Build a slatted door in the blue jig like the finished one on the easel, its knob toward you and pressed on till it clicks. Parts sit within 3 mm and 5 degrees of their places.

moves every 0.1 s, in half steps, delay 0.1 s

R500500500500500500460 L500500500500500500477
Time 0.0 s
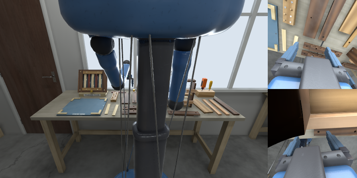C523 R579632496500600501599500513094e570599421 L485616538500600500599500513094e472582463

R500500500500500500460 L507504494500492500500
R500500500500500500460 L520512488502480500500
L543526472502462500500
L567542457500440500500
L581550448498426500500
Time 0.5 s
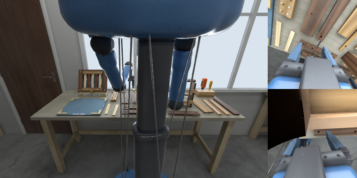C523 R579632496500600500599500513094e570599421 L491621534500600501594500535071e474583460

L584554445498420500500
R500498500500500500460 L588556442500416500500
R500498500500500500467 L588556444502416498500
L586556445500418498500
L582556446500420500500
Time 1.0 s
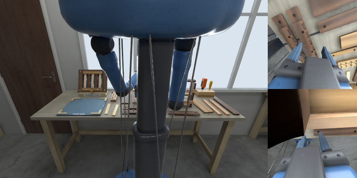C523 R579632496500600500599500513040e570599421 L515636519500600500544500590071e481588449

L568552455500432500500
L549548469500452498500
L527536484500472498500
L511522494
L502512500
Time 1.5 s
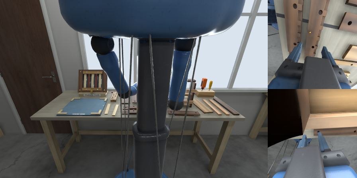C523 R579632496500600500599500513040e570599421 L529649510500600499499501600071e486589444

hold
hold
hold
L500510500502500500500
L498522500
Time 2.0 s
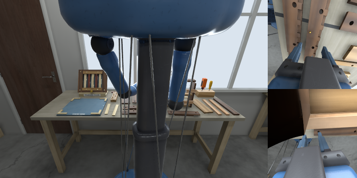C523 R579632496500600500599500513040e570599421 L529650511500600500499500600071e486589444

L498536498
L500544500
L500544500
L500536500
L500526500
